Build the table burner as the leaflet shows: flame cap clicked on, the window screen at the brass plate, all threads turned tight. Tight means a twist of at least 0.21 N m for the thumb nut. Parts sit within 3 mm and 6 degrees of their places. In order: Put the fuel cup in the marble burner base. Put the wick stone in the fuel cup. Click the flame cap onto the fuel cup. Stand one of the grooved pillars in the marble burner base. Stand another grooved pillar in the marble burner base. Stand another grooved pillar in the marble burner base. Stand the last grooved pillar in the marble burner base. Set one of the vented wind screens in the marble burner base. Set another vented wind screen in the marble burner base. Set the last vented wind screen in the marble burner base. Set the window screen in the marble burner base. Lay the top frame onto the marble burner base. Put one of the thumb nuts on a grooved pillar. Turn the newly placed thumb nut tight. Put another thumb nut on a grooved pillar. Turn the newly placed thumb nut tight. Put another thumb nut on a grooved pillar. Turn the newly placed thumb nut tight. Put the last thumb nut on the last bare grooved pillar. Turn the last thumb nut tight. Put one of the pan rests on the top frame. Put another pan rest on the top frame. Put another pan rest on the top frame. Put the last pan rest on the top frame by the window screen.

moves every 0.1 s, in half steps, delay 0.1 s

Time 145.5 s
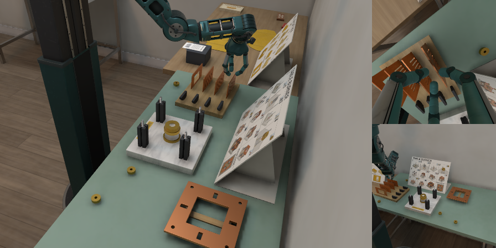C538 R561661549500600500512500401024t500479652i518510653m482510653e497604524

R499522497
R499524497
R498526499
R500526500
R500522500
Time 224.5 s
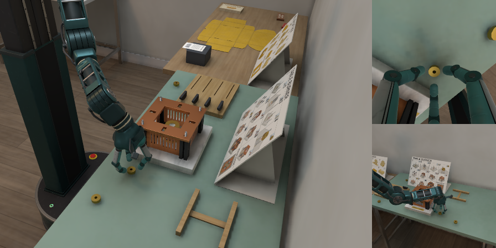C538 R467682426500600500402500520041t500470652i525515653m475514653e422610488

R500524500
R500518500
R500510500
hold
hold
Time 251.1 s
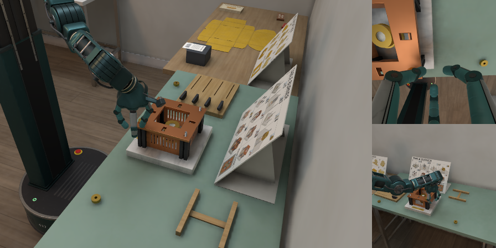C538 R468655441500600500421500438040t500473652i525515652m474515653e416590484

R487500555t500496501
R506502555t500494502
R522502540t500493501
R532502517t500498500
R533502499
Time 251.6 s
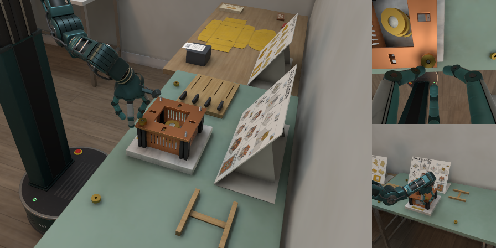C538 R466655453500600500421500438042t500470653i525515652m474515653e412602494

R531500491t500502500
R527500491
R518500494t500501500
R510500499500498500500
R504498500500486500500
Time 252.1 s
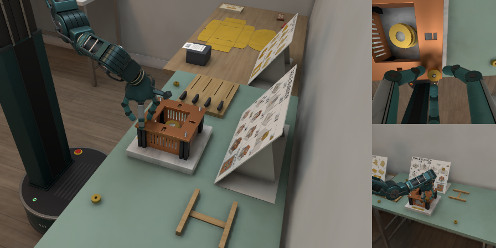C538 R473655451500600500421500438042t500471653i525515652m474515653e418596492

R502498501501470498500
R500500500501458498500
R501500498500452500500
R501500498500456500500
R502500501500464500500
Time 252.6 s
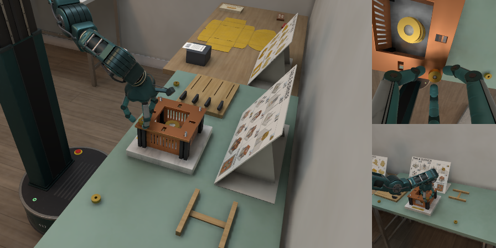C538 R474655451500600500442500419042t500471652i525515652m474515653e422589487

R499500502500480500500
Rt500503500i498499500m503498500
Rt500505500i496498500m505497500
hold
Rt500505500i496498500m505497500
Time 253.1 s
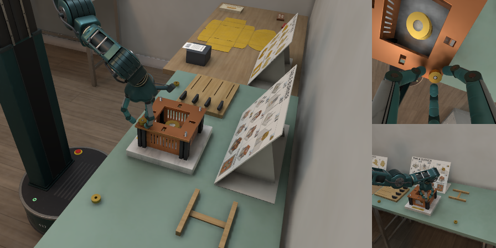C538 R474655452500600500456500410038t500473652i524514652m476514653e425583485

Rt500505500i496498500m505497500
Rt500505500i496498500m505497500
Rt500505500i496498500m505497500
Rt500505500i496497500m505497500
Rt500501499i499499499m502499499
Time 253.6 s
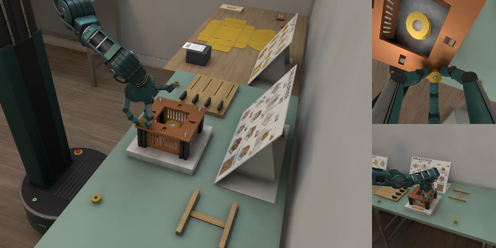C538 R474655451500600500456500410024t500480653i519511653m483510653e425583485

Rt500510495i487492493m513492492
R500500500t500519489i475485484m525486483
Rt500526485i467481477m532482476
Rt500524486
hold
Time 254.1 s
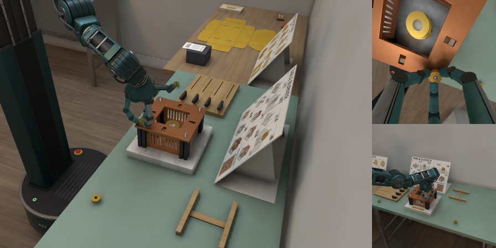C538 R474656452500600500456500410019t500483651i518510652m486508652e424583485

hold
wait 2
R501496498500524500500
R501498498500548500500
R500498500498558499500
R500496500498558499500
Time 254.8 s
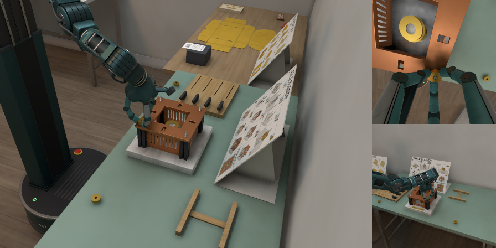C538 R474656452500600500438500422019t500483651i518510652m486508652e422589487

R500498500500558500500
R498498499500560500500i468482477m530484478
R498496499500560500500
R498496499500558500500
R498498499500558500500
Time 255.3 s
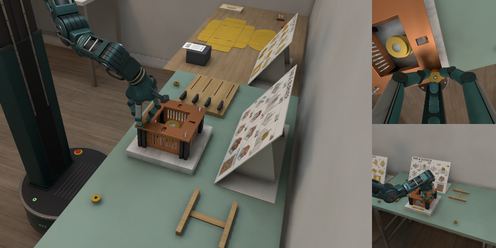C538 R474656452500600500406500465019t500483651i518510652m486508652e415601495

R496498500498556499500
R496496500498536499500
Rm530484478
Rm530484478
Rm530484478
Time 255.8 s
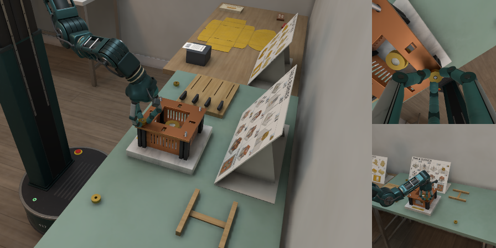C538 R475656452500600500400500496019t500483651i518511652m486508652e413605500

Rt500518491i475486485m524488485
Rt500506497i491495496m509496496
Rt500499500i501500500m499500500
R496498500t500499500
Rt500499500i501501500m499501500
Rt500499499i502501499m499501499
Rt500496499i504502500m494503500
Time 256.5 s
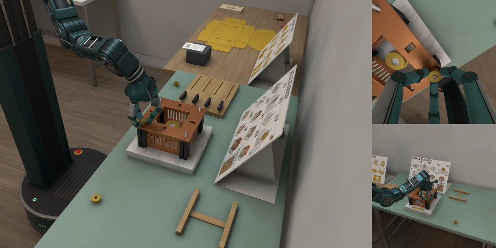C538 R474655451500600500400500496025t500479652i520512653m484509652e413605500

Rt500495499i504502500
Rt500495500i502501500
Rm497502500
R501496503t500496501i502501500m496502500
R503476502
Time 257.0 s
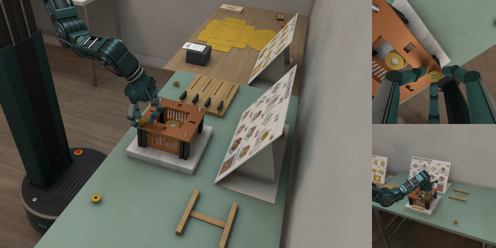C538 R474655451500600500400500496035t500474652i523513652m478513652e413605500

R508454510500498500500
R515446540500496500500
R520452578500494500500
R524476602500492500500
R526500613502490501500
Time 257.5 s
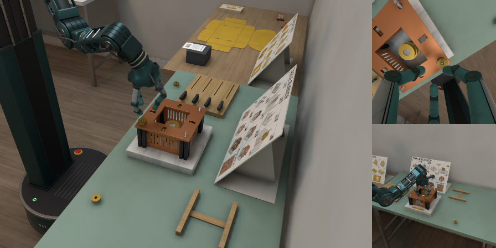C538 R477645460501600499400501493041t500471652i525515652m475514652e414607504

R527518616502488501500
R528524614502488501500
R526526613500488500500
R526526613500486500500
R526526613500486500500
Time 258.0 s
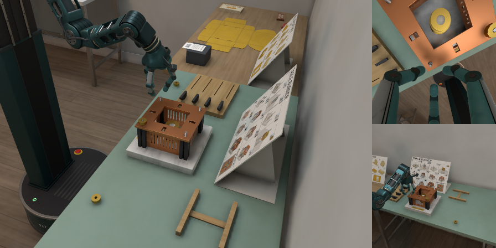C538 R484648490500600499401500483041t500471652i525515652m475514652e413614519

R528526614502486501500
R526526613503486499500
R528524614501486498500
R526524613500486500500
R526526613500486500500
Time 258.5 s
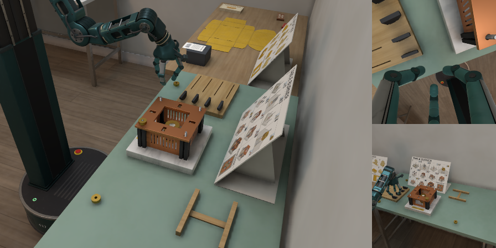C538 R491655521500600499405500470041t500471652i525515652m475514652e413617532

R526526613501486498500
R526528613503488499500
R527536608503490499500
R527546601501490498500
R518560577
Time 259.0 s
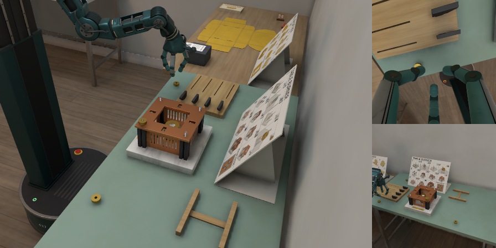C538 R498663551500600500409500459041t500471653i525515652m475514652e417615542

R512566552501496498500
R506558525
R501542506501498498500
R499522497
hold
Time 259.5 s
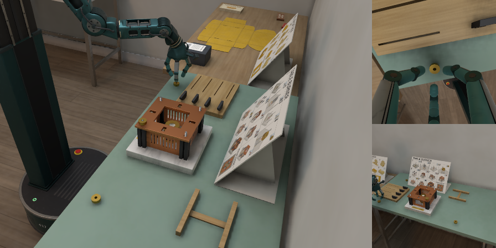C538 R501677564500600500410500456041t500471653i525515652m475514652e420613547

hold
R500500500
R500502500
R500508500
R500516500
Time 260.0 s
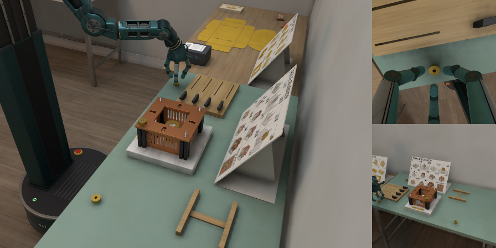C538 R501679564500600500411500455041t500471653i525515652m475514652e420613547

R502522501
R500526500
R500524500
R500520500
R500510500
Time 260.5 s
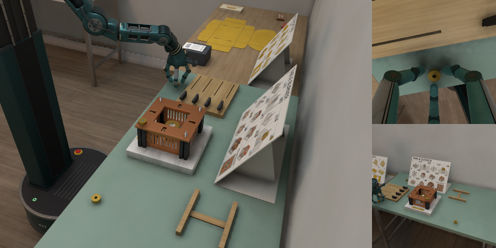C538 R501685564500600500411500455041t500471653i525515652m475514652e421612547

hold
hold
Rt500505500i496498500m504498500
hold
Rt500505500i496498500m504498500
Rt500505500i496498500m504498500
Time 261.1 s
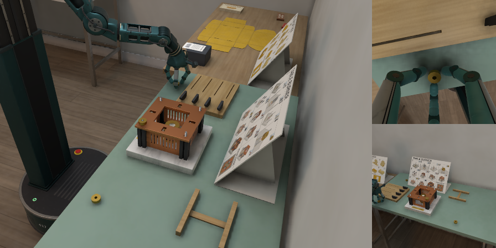C538 R501686564500600500411500455034t500475653i522513652m478513652e421612547

Rt500505500i496498500m504498500
Rt500505500i496498500m504498500
Rt500505500i496498500m504498500
Rt500505500i498499500m504498500
Rt500503498i496498498m504498498
Rt500507496i490494495m510494495
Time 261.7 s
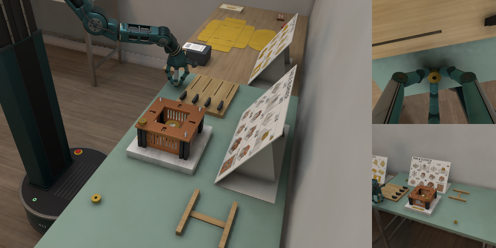C538 R501686564500600500411500455024t500481653i519511653m482510653e421612547

Rt500512494i484491491m516491491
Rt500513494i483491491m516491491
Rt500512494
Ri485491492
R500486500
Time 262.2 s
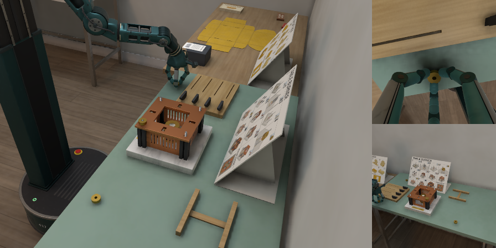C538 R501686564500600500411500455021t500482652i517510652m483510652e421612547

R500462500
R500448500
R500450500
R500464500
R500482500
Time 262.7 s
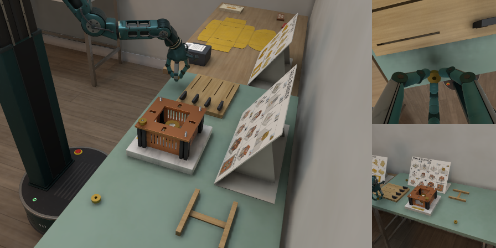C538 R501677564501600500411501455021t500482652i517510652m483510652e419613547

hold
hold
R498480487500498500500
R495458471500494500500
R489450439500488500500
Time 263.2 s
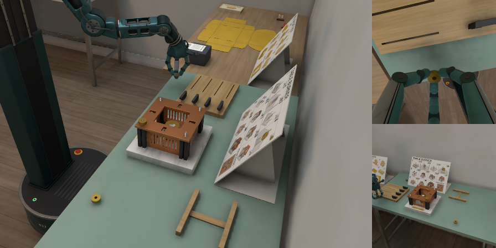C538 R501674563500600500411500455021t500482652i517510652m483510652e419614546

R482456411499484502500
R481460399499480502500
R482462397502476501500
R482462397501474503500
R482462397499474502500
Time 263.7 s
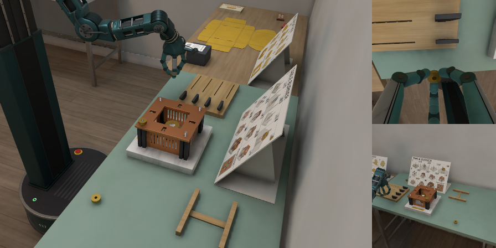C538 R496662541500600500419500441021t500482652i517510652m483510652e417615537

R482462397499474502500
R480462396499472502500
R481462394499472502500
R480464396499476502500
R482462397499478502500
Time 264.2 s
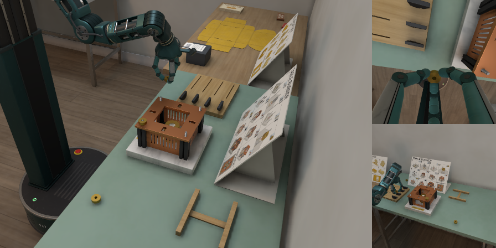C538 R491652513500600500436500423021t500482652i517510652m483510652e421611523

R482466400501480503500
R484486412502484501500
R487506431500490500500
R491522461
R498526487
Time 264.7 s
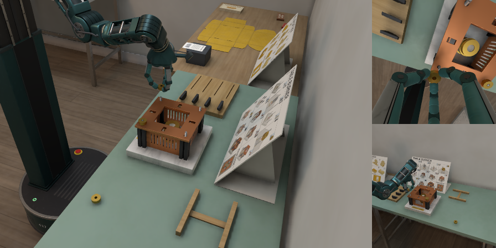C538 R487646488500600500450500413021t500482652i517510652m483510652e425603509

R500518500
R501506503
hold
hold
R500500500
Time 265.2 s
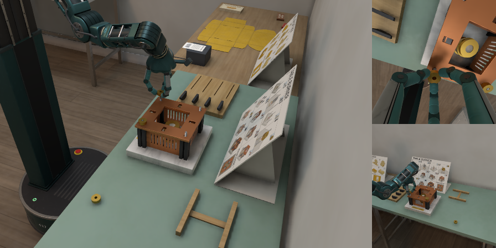C538 R487650487500600500450499413021t500482652i517510652m483510652e424603508

R500504500
R502506501
R502508501
R502510501
R500510500
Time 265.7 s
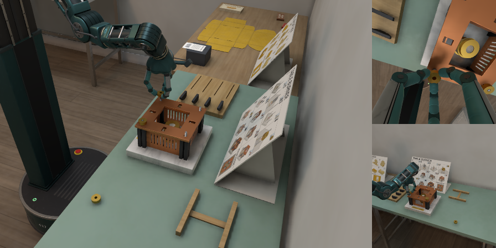C538 R487651487500600500450499413021t500482652i517510652m483510652e424603508

R500510500
R500512500
R500512500
hold
hold
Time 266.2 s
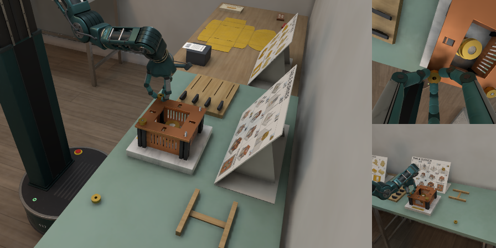C538 R487654486499600500450499413021t500482652i517510652m483510652e424603509

R502500501500516500500
R502500501500530500500
R499500502500536500500
R499500502500538500500t500508497i488494495m513493494
R501500503500538500500t500503499i496498498m504498498
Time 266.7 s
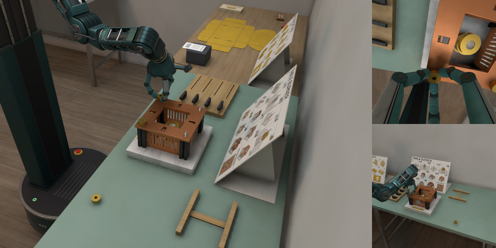C538 R487654486499600500436499424021t500482652i517510652m483510652e422605510

R501500503500536500500t500499500i501500500m499500500
R499500502500522500500m499501500
Rt500498500i501501500m498501500
Rt500498500i501501500m498501500
R498500499t500494500i504503500m495503500
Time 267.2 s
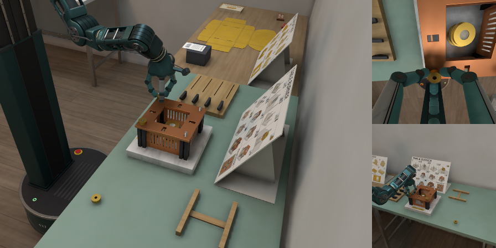C538 R487654486499600500419500441026t500480652i519511652m481511652e419608512

R494500499t500492500i507504500m494503500
R492500497t500493500
R492500497i503502500
R495500497t500498500
R494500499
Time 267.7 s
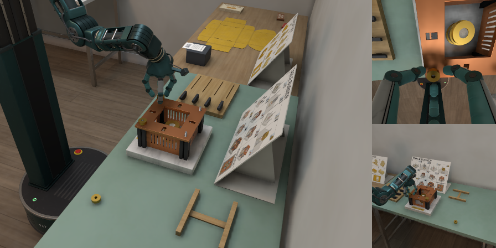C538 R486654486499600500419499441041t500472652i526515652m475514652e418609513

R494500499
R492500497
R492500497
R494500499
R496500495t500501500
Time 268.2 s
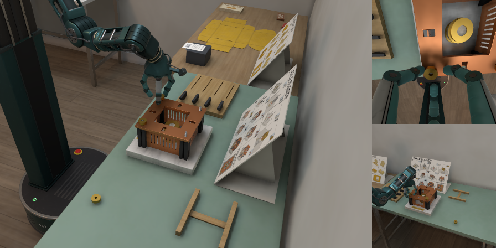C538 R484654486500600500419500441043t500470652i526515652m475514652e417609513

R500500474500498500500t500502500
R502500452t500503500
R493500446500496500500t500506499
R480500457500496500500t500509498
R468500487500494500500t500509498
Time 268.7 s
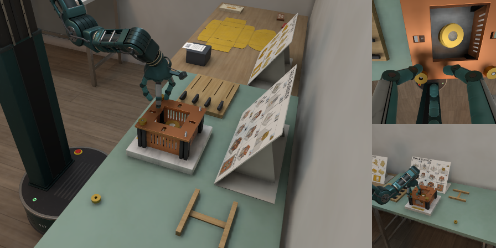C538 R484654479500600500420500440045t500465654i526515652m475514652e419606508

R466500517
R475500541498496499500t500499500
R487500555500494500500
R507502554502494501500t500493502
R523502538500494500500t500492502
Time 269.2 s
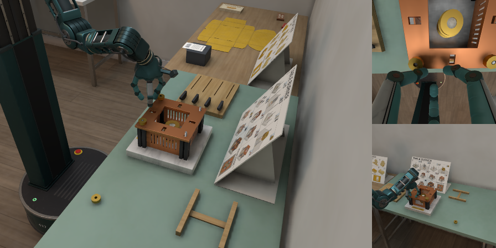C538 R477654482500600500423500436038t500477651i526515652m475514652e413611512

R532502508499494502500t500496501
R535500482t500499500
R528500459500496500500t500501500
R517498447501496498500
R500498446501496498500t500505499
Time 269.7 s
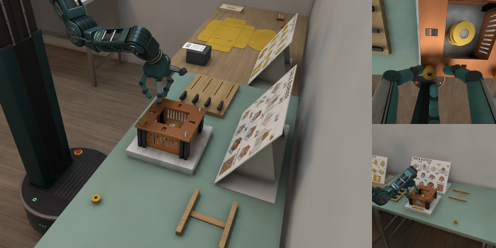C538 R484655484499600500426499433045t500466653i526515652m475514652e419607510

R482500456500496500500t500507498
R467502484500494500500t500507498
R464498513498494499500t500502499
R471500539t500499500
R481502554501496503500
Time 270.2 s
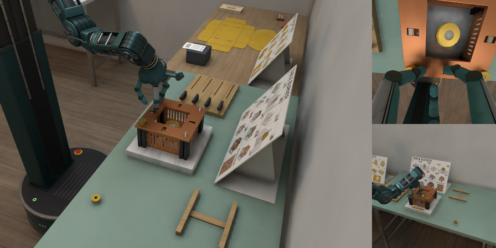C538 R480654476501600500429500429040t500474651i526515652m475514652e418606506

R498502556502494501500t500493502
R518502544500494500500t500491503
R531502515500494500500
R535502489t500499501
R523500486500498500500t500501500
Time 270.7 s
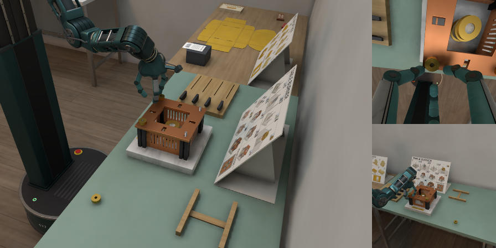C538 R481655487500600500432500426043t500469653i526515652m475514652e416609512

hold
R501498498t500503499
R500500500500500500500t500504499
hold
R499500497t500504499
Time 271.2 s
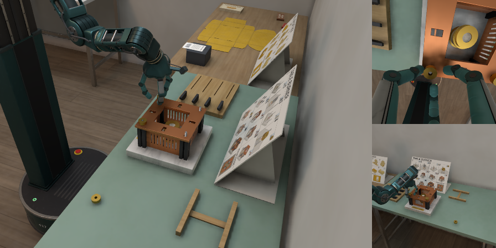C538 R484655485500600500433500426044t500468653i526515652m475514652e419607510

R500500493t500504499
R508498472500498500500
R513498449500496500500t500505498
R503498443500496500500
R486500454500496500500t500509497
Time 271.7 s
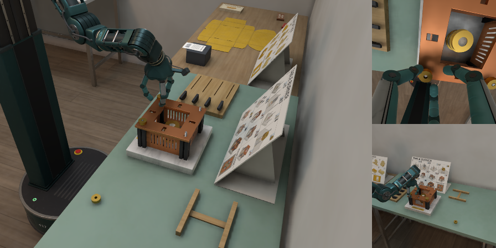C538 R486654481500600500435500424045t500466654i526515652m475514652e422603507

R469500481500496500500t500507498
R463498510500496500500t500500501
R468500537500496500500t500497501
R477500552500494500500
R493502552t500494501
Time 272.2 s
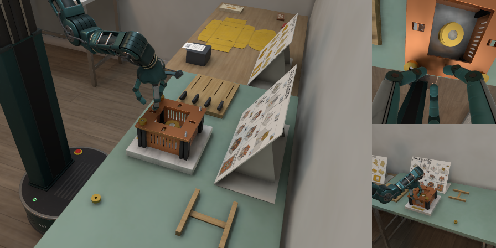C538 R479654477500600500437500422038t500476651i526515652m475514652e418606506

R512504541499494502500t500492502
R530502516499494502500t500495502
R539500491t500499501
R536500466500496500500t500501500
R529500450501496498500t500503499
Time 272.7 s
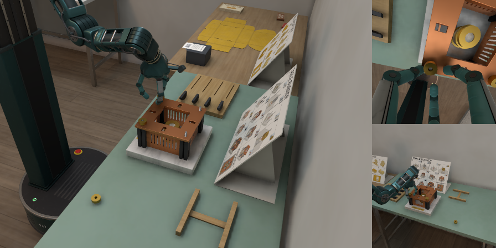C538 R483655485499600500441500419044t500468653i526515652m475514652e420606509

R511500444500496500500t500506498
R492500453500496500500t500508498
R473500479500496500500t500507498
R464498506498496499500t500501500
R463500533498494499500
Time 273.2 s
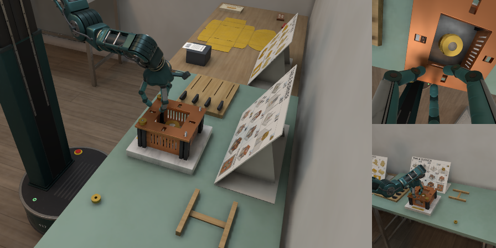C538 R484655474500600501444500417041t500472652i526515652m475514652e424599502

R470500548t500498501
R489502552502494501500t500495502
R509504543t500492502
R528502520501496503500
R538500495499496502500t500499500
